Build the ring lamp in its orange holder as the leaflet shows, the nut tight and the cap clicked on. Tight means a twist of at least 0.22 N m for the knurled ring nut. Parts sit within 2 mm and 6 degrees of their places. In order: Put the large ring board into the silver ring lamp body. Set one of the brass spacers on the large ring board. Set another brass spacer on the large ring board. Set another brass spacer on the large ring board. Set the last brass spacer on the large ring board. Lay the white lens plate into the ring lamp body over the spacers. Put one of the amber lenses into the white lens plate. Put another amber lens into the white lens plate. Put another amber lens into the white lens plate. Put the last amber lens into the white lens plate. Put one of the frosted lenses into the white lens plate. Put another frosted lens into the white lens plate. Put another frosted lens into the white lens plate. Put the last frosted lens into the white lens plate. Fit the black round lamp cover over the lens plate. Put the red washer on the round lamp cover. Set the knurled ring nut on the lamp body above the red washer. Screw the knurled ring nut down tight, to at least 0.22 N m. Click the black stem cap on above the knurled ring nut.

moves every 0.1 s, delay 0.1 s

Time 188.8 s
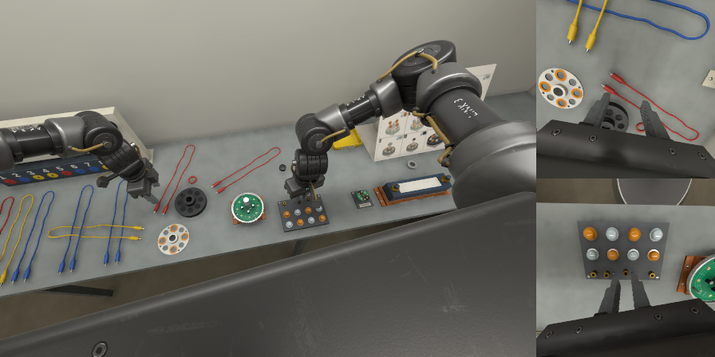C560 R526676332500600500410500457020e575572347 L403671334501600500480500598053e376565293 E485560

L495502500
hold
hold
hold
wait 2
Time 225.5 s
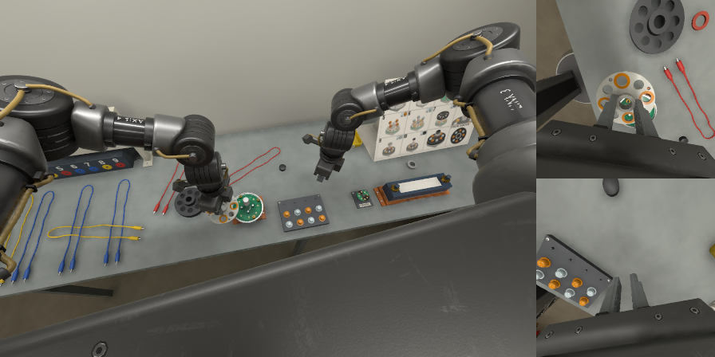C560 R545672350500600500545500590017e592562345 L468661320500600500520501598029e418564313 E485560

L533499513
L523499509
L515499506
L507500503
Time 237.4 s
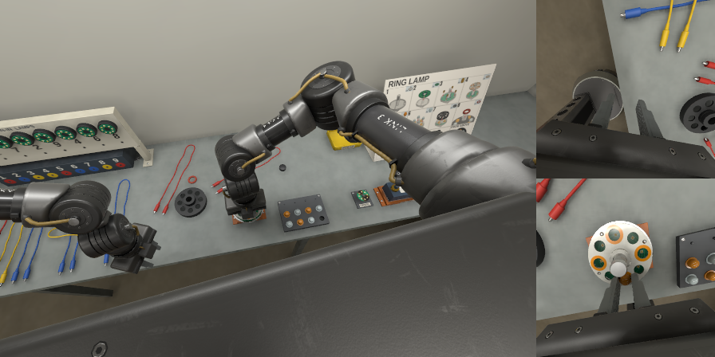C560 R483675316500600500598500520021e530577341 L416672283500600500520500598038e364569280 E485560

R500492500
R501491500
R501492500
R503495500500500500505
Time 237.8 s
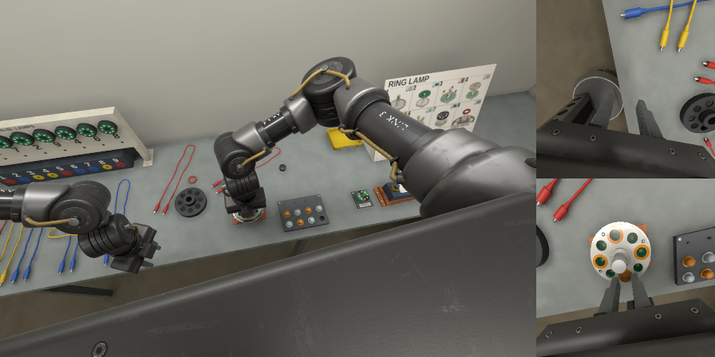C560 R484672316500600500598500520021e531575342 L416672283500600500520500598038e364569280 E485560

R509498501
R516499502
R525499504
R533500505
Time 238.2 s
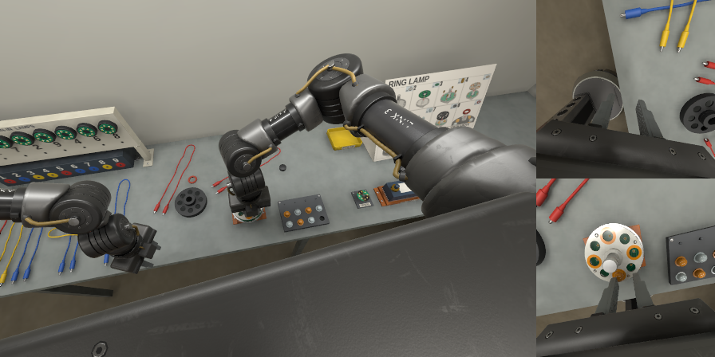C560 R489672317500600500598500520026e536574344 L416672283500600500520500598038e364569280 E485560

R541502506
R546503507
R544505506e541499506
R539506506e538499504
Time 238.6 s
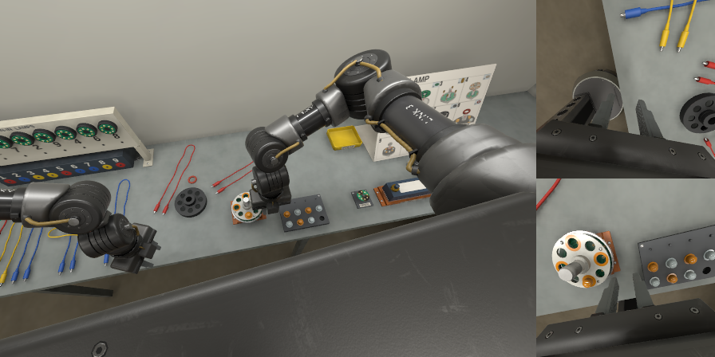C560 R505673320500600500598500519026e551574347 L416672283500600500520500598038e364569280 E485560

R530506504500500500500e530500502
R522506503e523503500
R513506502e513502500
R507505501e507503499
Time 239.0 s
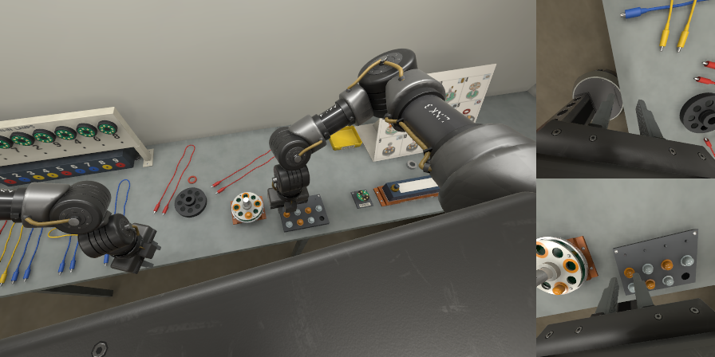C560 R515675321500600500598500519026e560575347 L416672283500600500520500598038e364569280 E485560

R502503501e502502499
hold
hold
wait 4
R501507499
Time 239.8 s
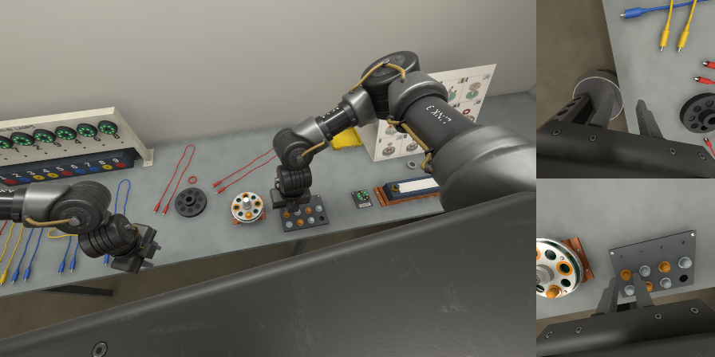C560 R515676321500600500598500519026e561576347 L416672283500600500520500598038e364569280 E485560

R501514498
R501518498
R500515499
R500510500
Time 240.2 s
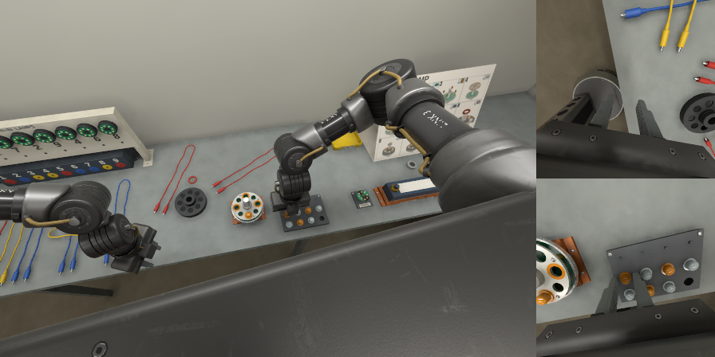C560 R515682321500600500598500519026e561580346 L416672283500600500520500598038e364569280 E485560

R500504500
hold
R500500500500500500487
R500500500
hold
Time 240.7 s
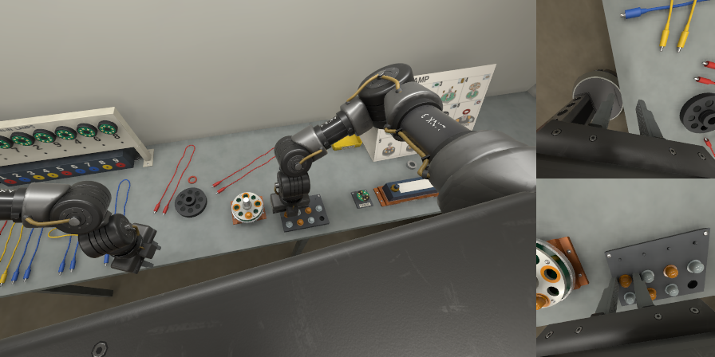C560 R515683321500600500598500519025e561581345 L416672283500600500520500598038e364569280 E485560

hold
R500498500
R500493500
R500486500
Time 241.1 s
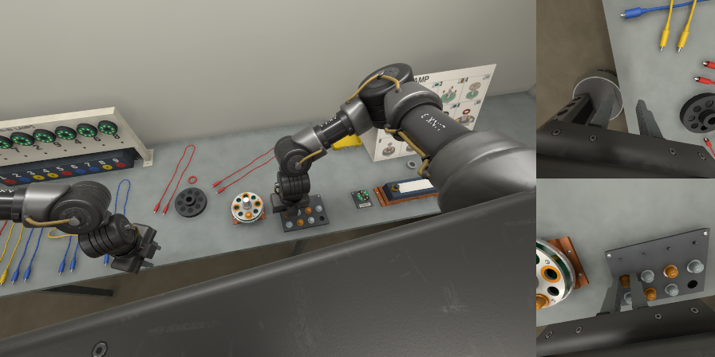C560 R515682321500600500598500519016e561580346 L416672283500600500520500598038e364569280 E485560

R499476500
R497469501
R491473503
R484482506
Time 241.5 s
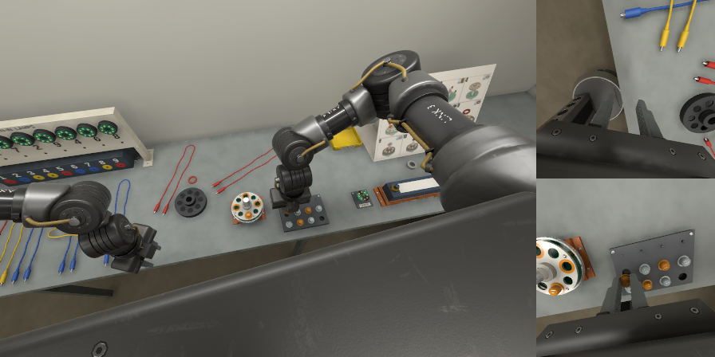C560 R514672321500600500598500519016e560573348 L416672283500600500520500598038e364569280 E485560

R475490510
R467493513e471490501
R458495517
R452496519
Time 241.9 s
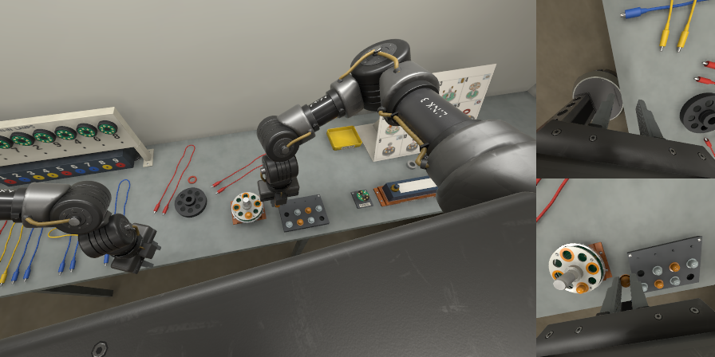C560 R502669326500600500598500519016e550569348 L416672283500600500520500598038e364569280 E485560

R451498519
R456499517
R464500514
R472501511
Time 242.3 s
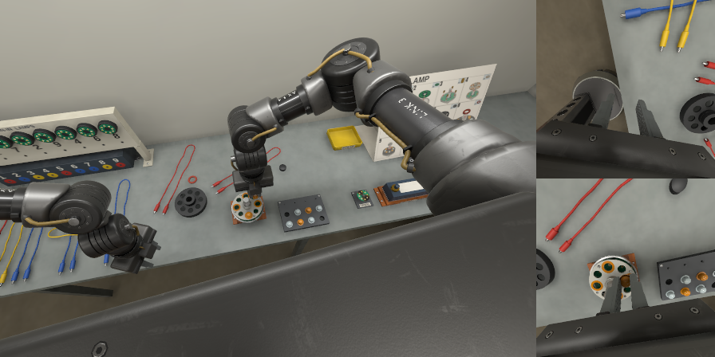C560 R485668333501600500598500519016e536569345 L416672283500600500520500598038e364569280 E485560

R483503508
R490503505
R496502502
hold
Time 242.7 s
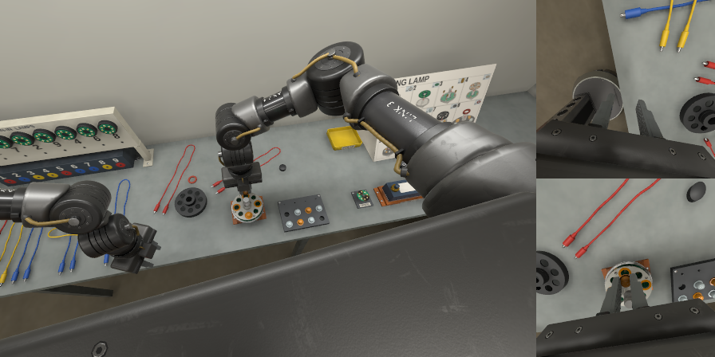C560 R480669335500600500598500519016e532570344 L416672283500600500520500598038e364569280 E485560

hold
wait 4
R500505500
R501510500
R501513500
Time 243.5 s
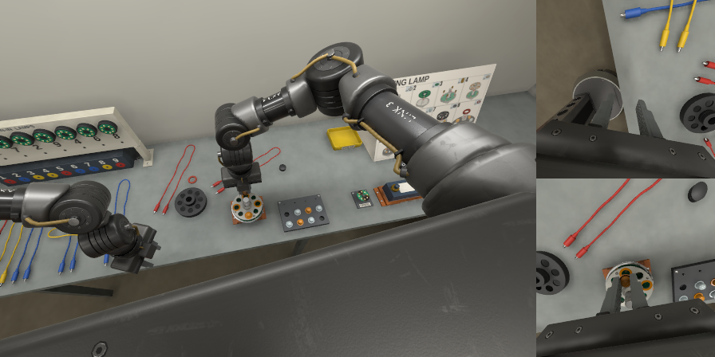C560 R480670335500600500598500519016e531571343 L416672283500600500520500598038e364569280 E485560

R500512500
R499510500
R500508499
hold
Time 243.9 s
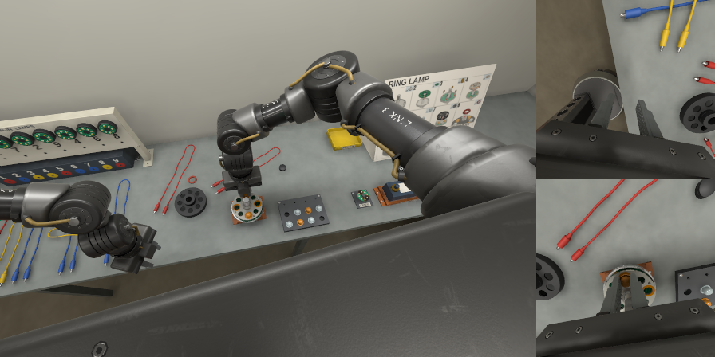C560 R480675335500600500598500519016e531574342 L416672283500600500520500598038e364569280 E485560

hold
hold
R500500501500500500510
R500500501500500500505
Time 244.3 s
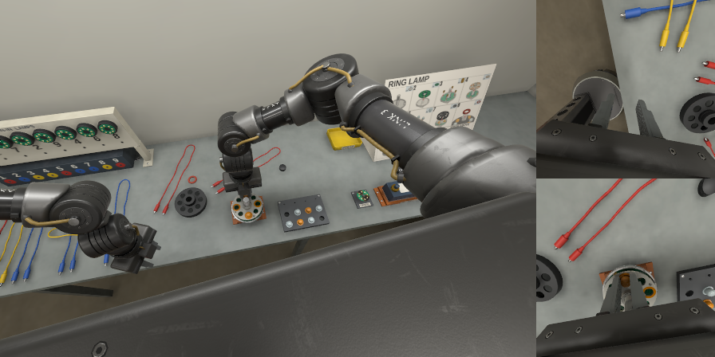C560 R480676335500600500598500519021e531574342 L416672283500600500520500598038e364569280 E485560

hold
hold
hold
hold
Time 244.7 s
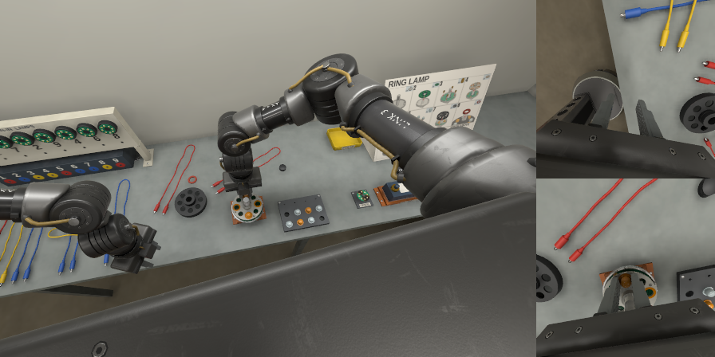C560 R480676335500600500598500519021e531574342 L416672283500600500520500598038e364569280 E485560

hold
R500498500
R500495500
R500492500
R500490499
R501487499
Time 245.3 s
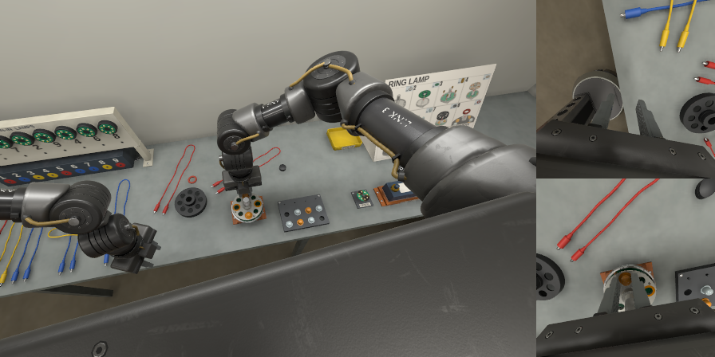C560 R480673335500600500598500519021e531572343 L416672283500600500520500598038e364569280 E485560

R502485499500499500500
R506480497500494500500
R512478494500489500505
R521482490500485500500e515482508
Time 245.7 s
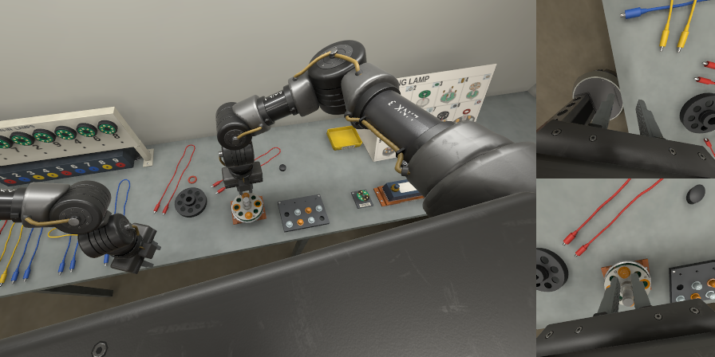C560 R482666334500600500597500526021e534567345 L416672283500600500520500598038e364569280 E485560

R529490487500483500500e521487508
R538499483500481500500e526495507
R544505481499481500500e531501506
R550510478499481500500
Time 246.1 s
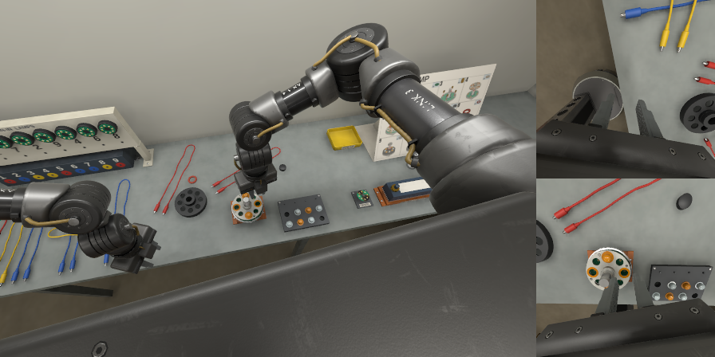C560 R495664328500600500587500549026e544564348 L416672283500600500520500598038e364569280 E485560

R551512476499482500500
R551513476500482500500
R548513477500482500500
R541513481500482500500
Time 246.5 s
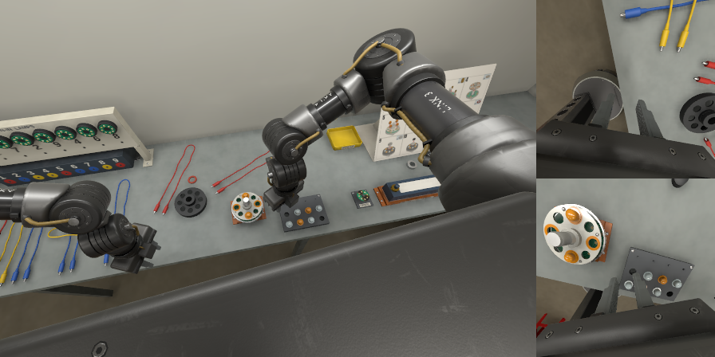C560 R514669319500600500573500568026e558568349 L416672283500600500520500598038e363569280 E485560

R535513484500482499500
R526512488500483499500
R518512491500485500500
R510511495500490500500
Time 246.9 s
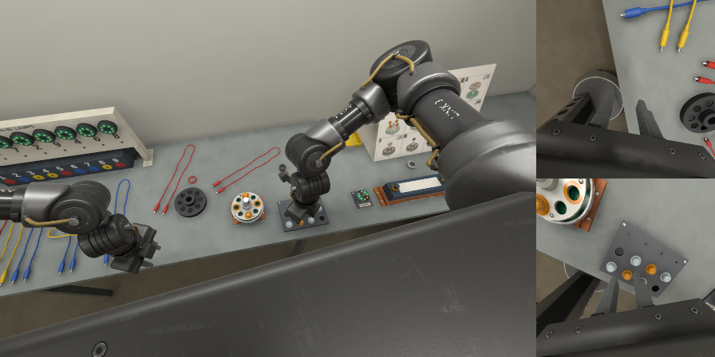C560 R526674314500600500556500583026e566572348 L416672283500600500520500598038e364569280 E485560

R504508498
R501504500
hold
hold
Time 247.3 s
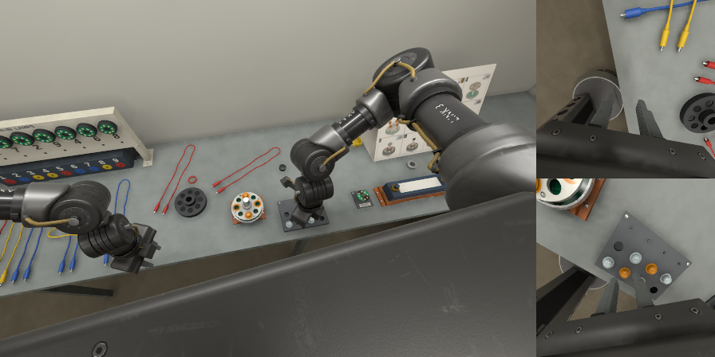C560 R527676314500600500552500585026e567574347 L416672283500600500520500598038e364569280 E485560

hold
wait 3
R501508499
R501515498e508518494
R501518498e509523492
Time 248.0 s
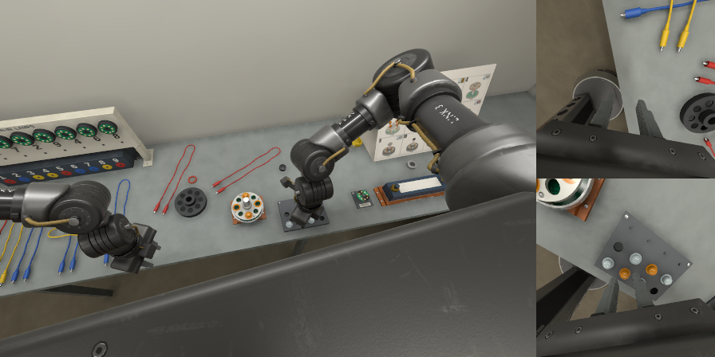C560 R527679313500600500552500585026e568577346 L416672283500600500520500598038e364569280 E485560

R501515499e507517494
R500510500
hold
hold
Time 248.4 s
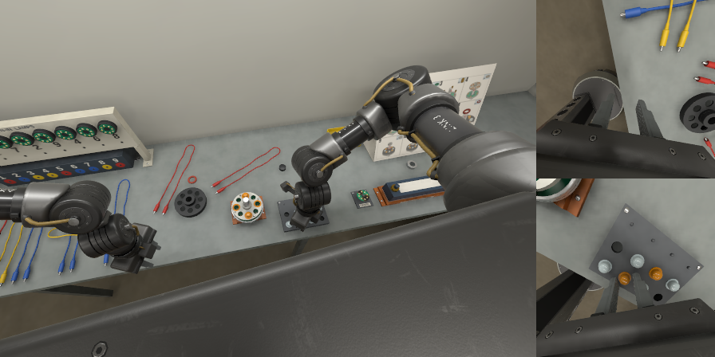C560 R527683313500600500552500585026e570582345 L416672283500600500520500598038e363569280 E485560

R500499500500500500487
hold
hold
hold
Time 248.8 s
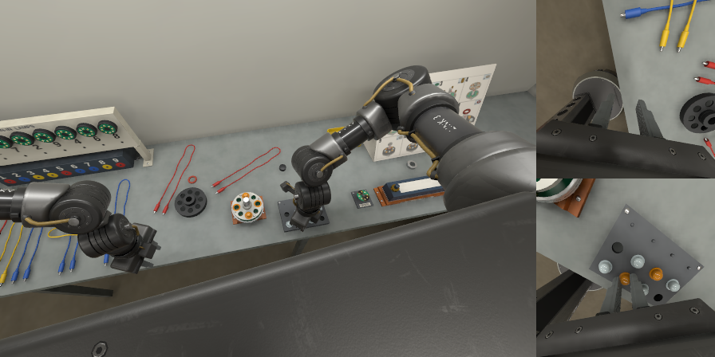C560 R527683313500600500552500585016e570581345 L416672283500600500520500598038e364569280 E485560

R500499500
R500490500500500500496
R500480500500499500500
R498473501500497500500
R495472502500495500500
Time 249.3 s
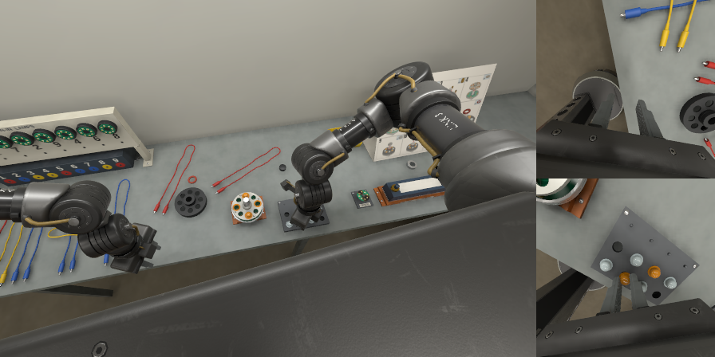C560 R527678313500600500552500586016e570577346 L416672283500600500520500598038e364569280 E485560

R488478504500490500500
R481486507500485500500
R471491511500481500500
R464493514500480500500
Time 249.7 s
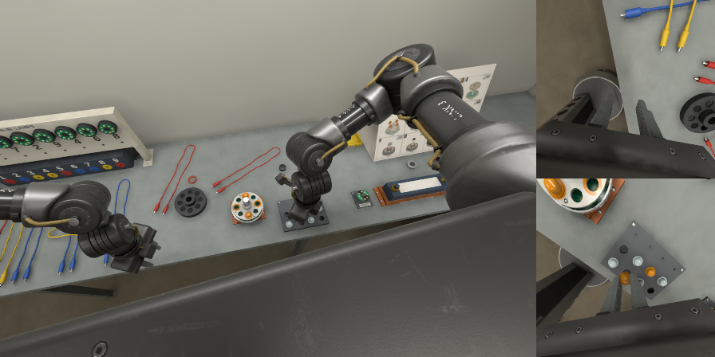C560 R522670315500600500538500592016e563571348 L416672283500600500520500598038e364569280 E485560

R457495517500480500500e462488502
R454496519500480500500
R454498519500480500500
R458499516500481500500
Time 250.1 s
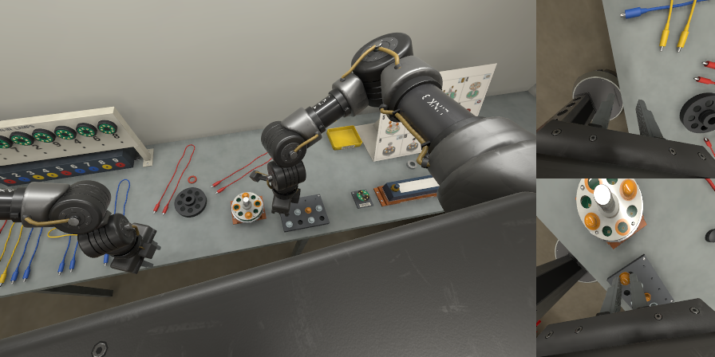C560 R505668322500600500512500599016e549567348 L416671283500600500520500598038e364569280 E485560

R466501513500481500500
R474502510500482501500
R484502507500485501500
R490502504501490500500
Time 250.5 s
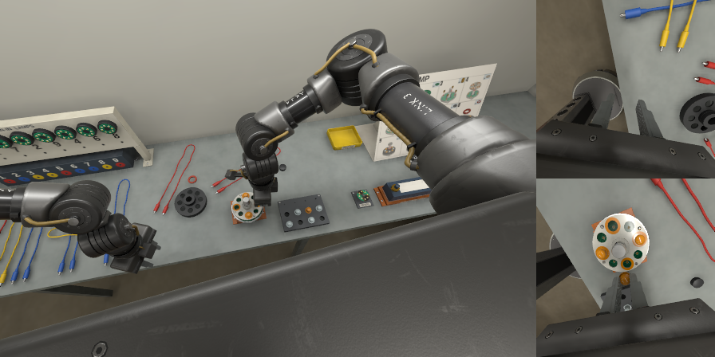C560 R493669327500600500487500599016e540566347 L416671283500600500520500598038e364569280 E485560

R496501502501495500500
hold
hold
hold
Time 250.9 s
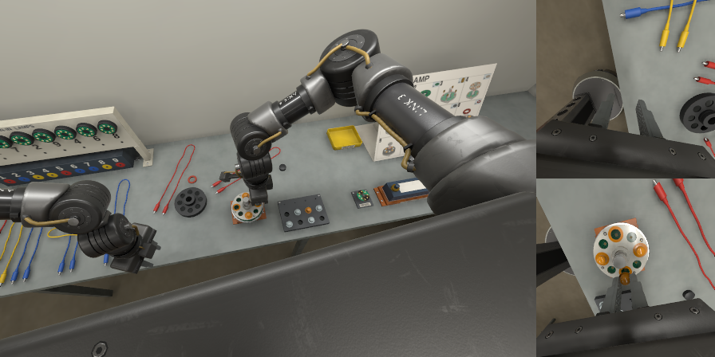C560 R491669327500600500481500598016e538566346 L416671283500600500520500598038e364569280 E485560

hold
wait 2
R500505500
R501510500
R501513500
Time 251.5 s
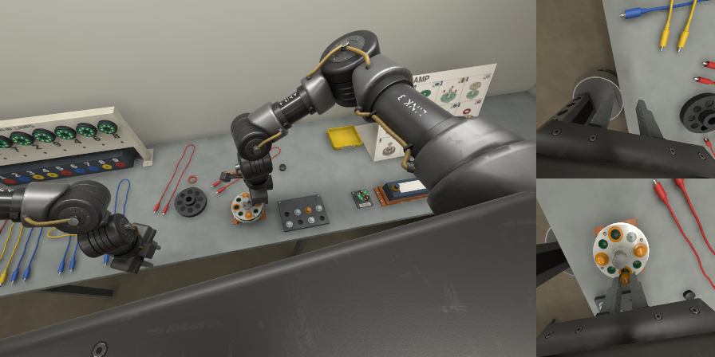C560 R491671327500600500481500598016e538567346 L416671283500600500520500598038e364569280 E485560

R500512500
R500510500
R500508500
hold
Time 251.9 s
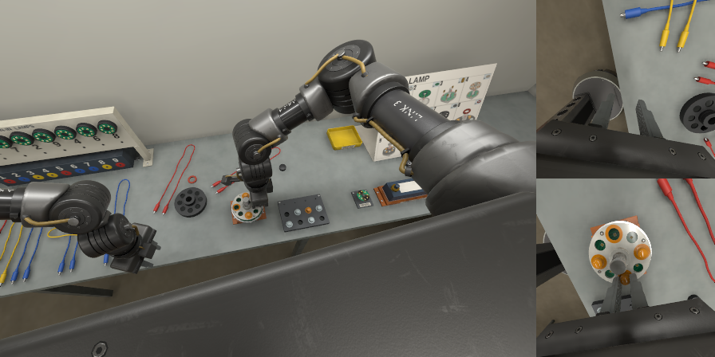C560 R491675327500600500481500598016e538570345 L416671283500600500520500598038e364569280 E485560

R500502500
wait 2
R500500500500500500510
R500500500500500500505
hold
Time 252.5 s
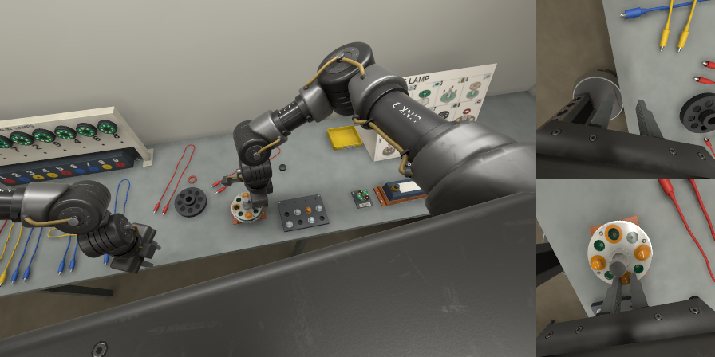C560 R491675328500600500481500598026e538571345 L416671283500600500520500598038e364569280 E485560

hold
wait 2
R500499500
R500497500
R500494500
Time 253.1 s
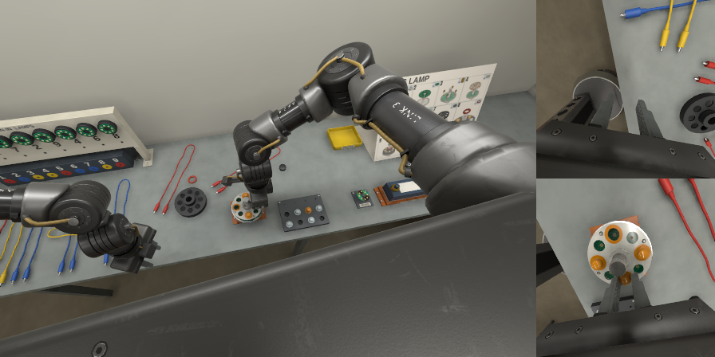C560 R491675327500600500481500598021e538571345 L416671283500600500520500598038e364569280 E485560

R501491500
R501491499
R502493499
R506496500500500500505
